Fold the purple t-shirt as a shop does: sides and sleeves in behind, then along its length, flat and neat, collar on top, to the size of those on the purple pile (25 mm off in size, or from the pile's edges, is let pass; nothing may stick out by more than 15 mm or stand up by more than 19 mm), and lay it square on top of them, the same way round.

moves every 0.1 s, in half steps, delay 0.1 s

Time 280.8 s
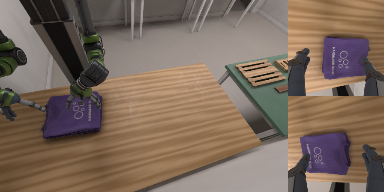C558 R370657318520597486404517478126t500425645i512574646m488574646e322643397 L434657330487597480403483484126t500575645i512426647m488426646e433640419

R499450502e501450498 L499450502e501450498
R499450502e501450498 L499452502e501450498
R499450502e501450498 L499450502e501450498
R499450502e501450498 L501450503e501450498
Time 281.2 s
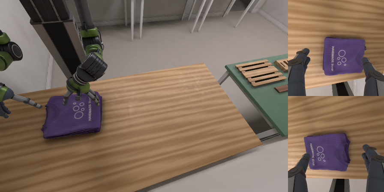C558 R370648318520597486404517478126t500425645i512574646m488574646e322634397 L434648330487597480403483484126t500575645i512426647m488426646e433631420

R499450502e501450498 L501448503e501450498
R499450502e501450498 L499450502e501450498
R501454503e500450500 L499454502e500450500
R500464504e500452504 L498464503e499452502
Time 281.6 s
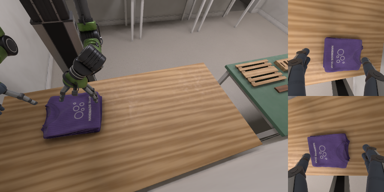C558 R370639318520597486404517478126t500425645i512574646m488574646e322625397 L434639330487597480403483484126t500575645i512426647m488426646e433622420

R498478503e499468502 L498478503e499468502
hold
L499498502
hold
